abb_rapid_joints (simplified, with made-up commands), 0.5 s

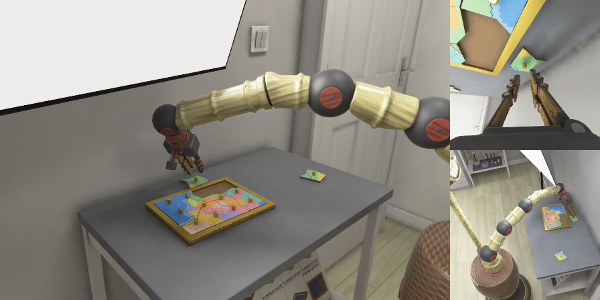R joints -19 57 8 43 -42 78 105, 856 96 62, 18 -63 -76, 96 28 -1, 24. Torso joints 120. Base. Camera 188 941 529, 51 -78 -35, -83 -55 1
MoveAbsJ [-19.1,57.4,8.4,42.9,-41.8,77.6,104.6], v10, fine, tool0;
g_MoveTo 23.7;
Set_torso [120.1];
Set_base [0.0,0.0,0.0];

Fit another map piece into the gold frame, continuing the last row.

MoveAbsJ [-19.0,58.7,9.0,42.5,-42.1,76.4,105.6], v50, fine, tool0;
Set_base [-0.1,-0.1,0.0];
